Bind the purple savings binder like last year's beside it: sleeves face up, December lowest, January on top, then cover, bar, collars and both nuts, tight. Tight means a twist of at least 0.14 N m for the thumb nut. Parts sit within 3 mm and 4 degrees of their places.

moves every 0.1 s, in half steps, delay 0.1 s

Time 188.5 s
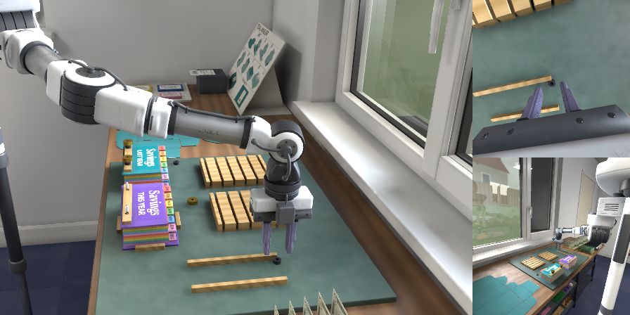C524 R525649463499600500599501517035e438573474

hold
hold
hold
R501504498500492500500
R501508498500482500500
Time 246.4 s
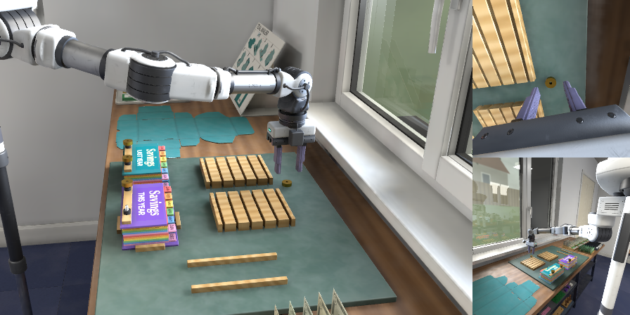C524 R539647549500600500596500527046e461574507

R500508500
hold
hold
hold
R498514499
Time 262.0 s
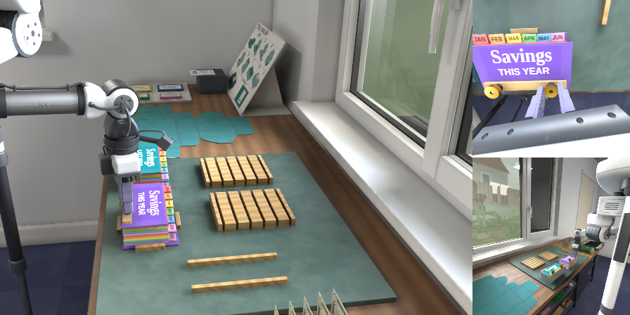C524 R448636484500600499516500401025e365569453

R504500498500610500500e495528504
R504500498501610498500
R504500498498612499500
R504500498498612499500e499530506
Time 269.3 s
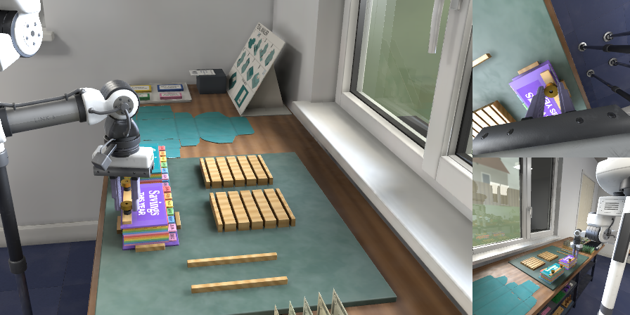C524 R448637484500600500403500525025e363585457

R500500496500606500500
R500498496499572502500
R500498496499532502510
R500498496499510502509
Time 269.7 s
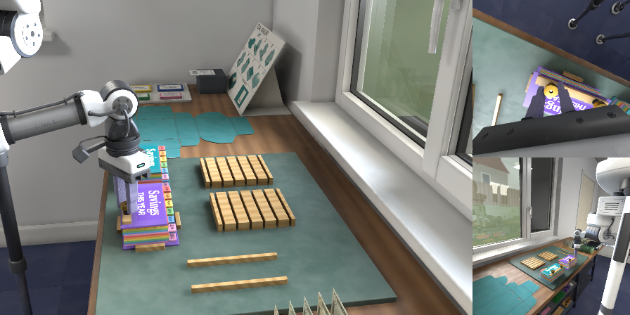C524 R448637484500600500430500571025e363590458

hold
R501500498500494500500
R500500500500482500500
R500500500500450500500
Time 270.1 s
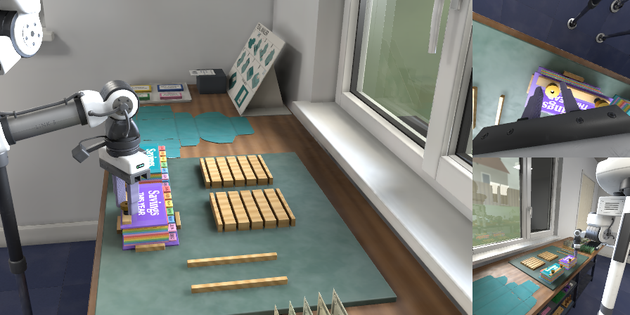C524 R449636483500600500427500568034e363589458

R499500502500416500500e500466488
R499500502500400500500
R500500500500396500500
R500500500500396500500e500464488
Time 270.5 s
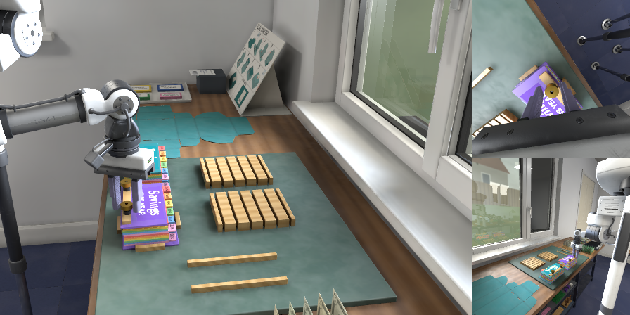C524 R449636483500600500400500505034e363582456

R500500500500398500500
R500500500500398500500
R500500500500398500500e502468492
R500500500502398501500
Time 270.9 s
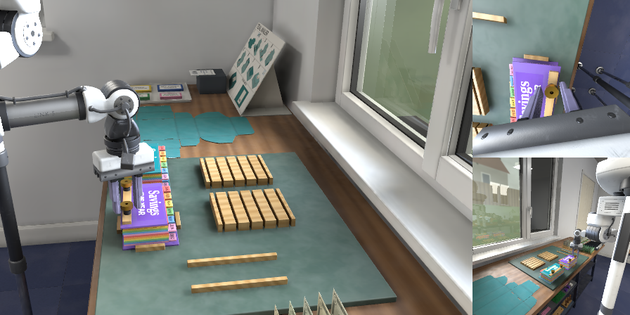C524 R448636483500600499425499434034e364575454

R500500500502398501500
R500500500501398498500e505470496
R500500500501396498500
R500500500500396500500
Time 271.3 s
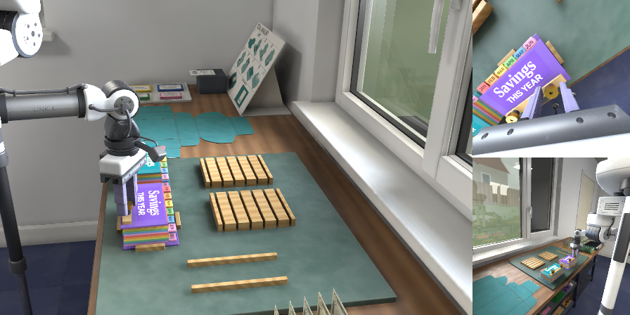C524 R449636483500600500493500400034e364569453

R500500500500398500500
R500500500500398500500e505470496
R500500500500398500500
R500500500500398500500
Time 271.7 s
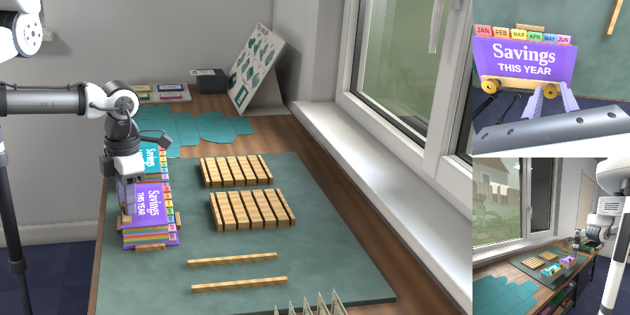C524 R449636483500600500565500424034e366563452

R500500500500398500500
R500500500500396500500e504476498
R500500500500396500500
R500500500500398500500
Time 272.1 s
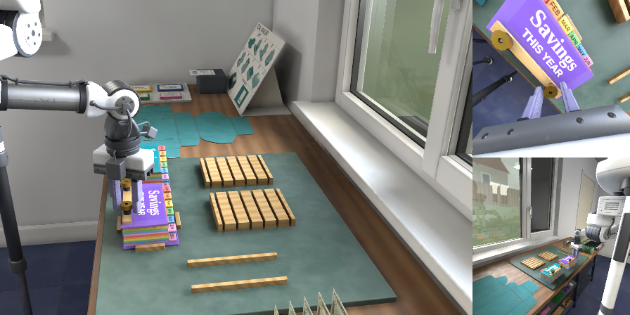C524 R448636483500600499600500491034e367559452

R499500502501398498500
R500500500500398500500
R500500500500404500466e507480500
R500500500500440500500
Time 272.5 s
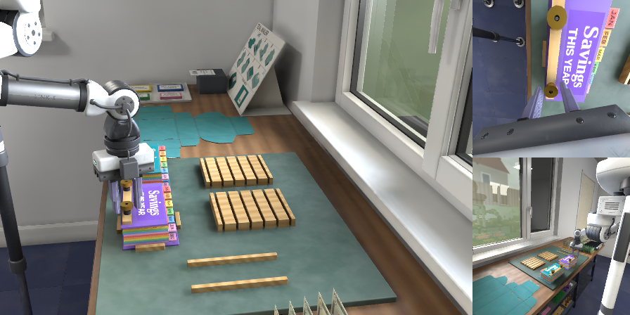C524 R449637484500600500578500562034e368555451

hold
hold
hold
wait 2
R500500500500546500500
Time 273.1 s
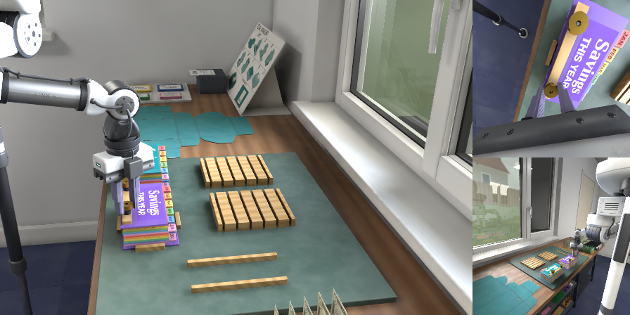C524 R448637483500600499573500569025e368555451

R500500500500592500500
R500500500500608500500e496514500
R502500501500610500500
R502500501500612500500
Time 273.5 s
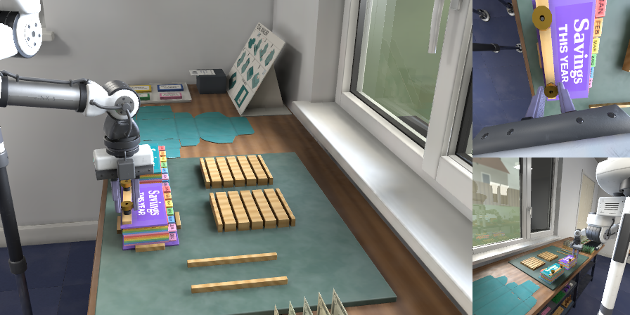C524 R448637483500600500599500511025e367558452

R502500501500612500500
R502500501500610500500e494522501
R502500501500610500500
R503500499500610500500
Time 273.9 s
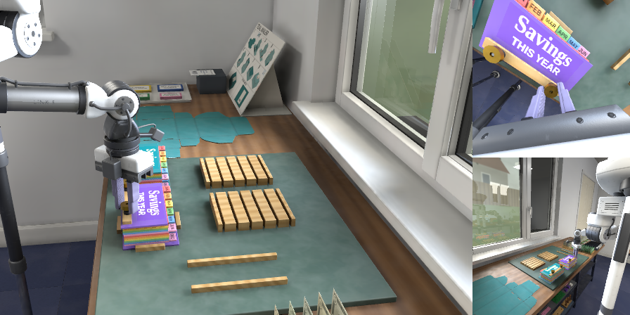C524 R448637483500600500575500433025e365564452

R503500499500612500500e496522502
R503500499500612500500
R503500499500610500500
R503500499500610500500e495526504
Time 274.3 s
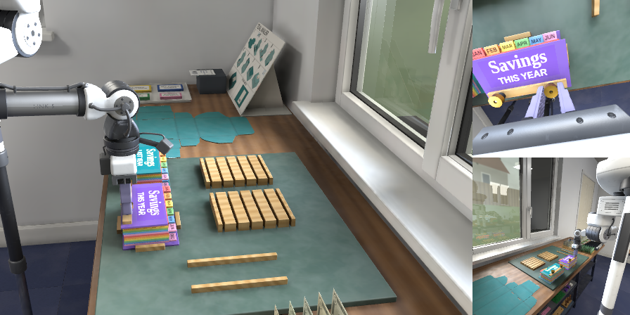C524 R448637484500600500500500400025e364569453

R503500499500612500500
R503500499498612499500
R502500497498610499500e496530507
R502498497500610500500
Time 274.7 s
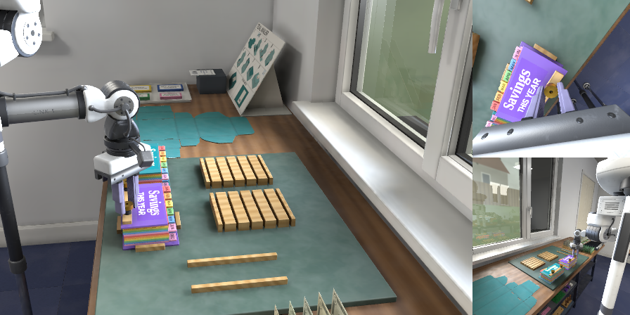C524 R448637484500600500426500433025e364576454

R502498497500612500500
R502500497498612499500e499532509
R502500497497612501500
R502498497500612500500
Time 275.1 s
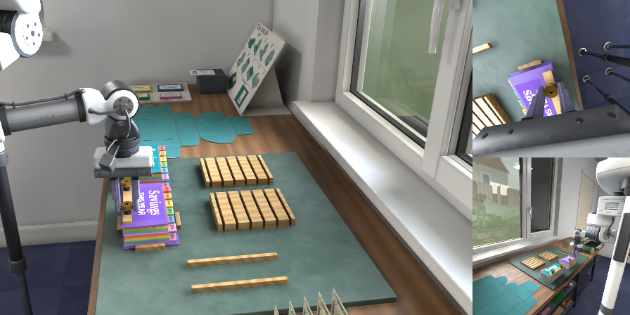C524 R448637484500600500401500510025e363583456

R500498496500606500500e500532512
R499498497500576500500
R499498497497542501510
R499498497499518502509
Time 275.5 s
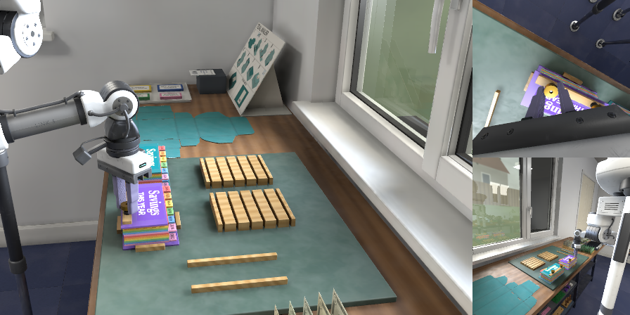C524 R448637484500600500428500569025e363589458

R499498497500502500500
R499498497500494500500
R501498498500484500500
R502500501500450500500
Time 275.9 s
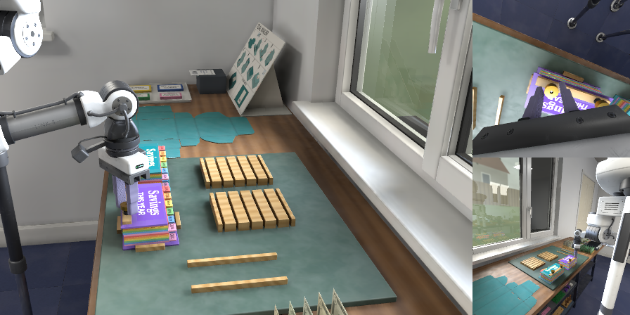C524 R448637483500600500429500570034e363589458

R500500500500414500500e502468489
R500500500500400500500
R500500500500398500500e503462488
R500500500500398500500
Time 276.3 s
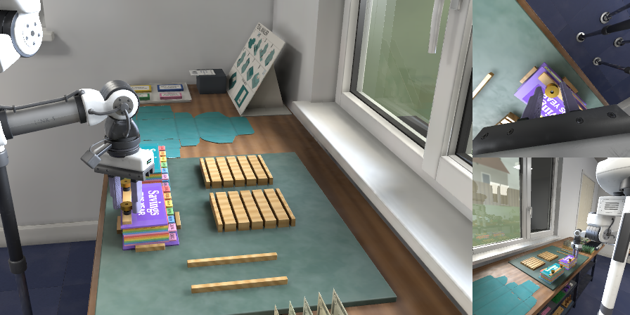C524 R449637484500600500401500515034e363582456

R500500500500398500500
R500500500500396500500e501466491
R500500500500396500500
R500500500500398500500
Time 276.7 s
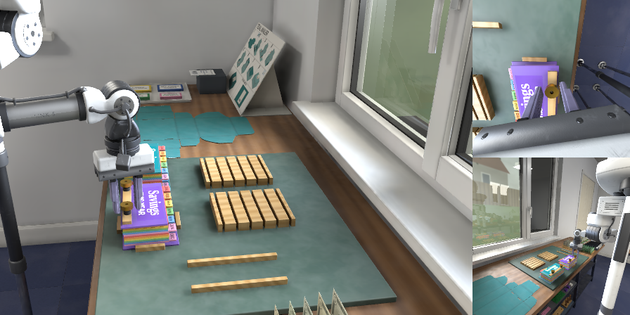C524 R449637483500600499419500441034e364575454

R500500500502398501500e504470493
R500500500500398500500
R500500500500398500500
R499500502500396500500e500474496
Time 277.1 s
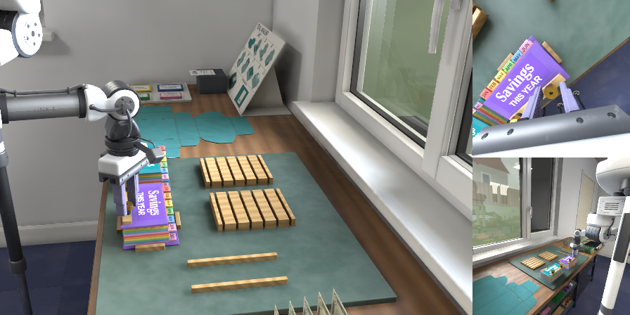C524 R449637483500600499483499401034e365569453

R500500500500396500500
R500500500500398500500
R500500500500398500500e502476497
R500500500502398501500
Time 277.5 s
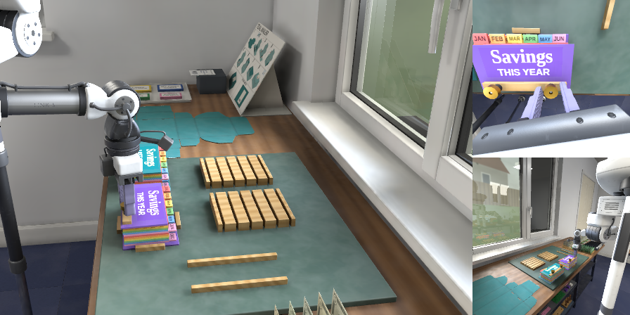C524 R448637483500600499557499418034e366563452

R500500500502398501500
R500500500501398498500e503478499
R500500500501396498500
R500500500500396500500
